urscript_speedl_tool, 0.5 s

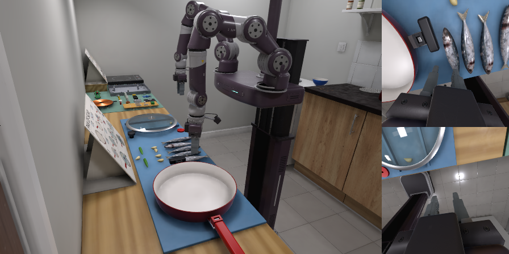R -56 406 1531, 1 100 0, -36 0 93, 35. L 29 494 936, -1 100 -2, 12 2 99, 32. Base. Camera 577, 1 39 92, 100 -2 0

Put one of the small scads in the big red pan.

speedl(in_tool([0.000, 0.001, 0.000, 0.00, 0.00, 0.00]), a=5) # right
rq_move(161) # right
speedl(in_tool([0.055, 0.265, 0.061, 0.02, -0.01, -0.76]), a=5) # left
rq_move(168) # left
set_base([0.000, 0.000, 0.000])
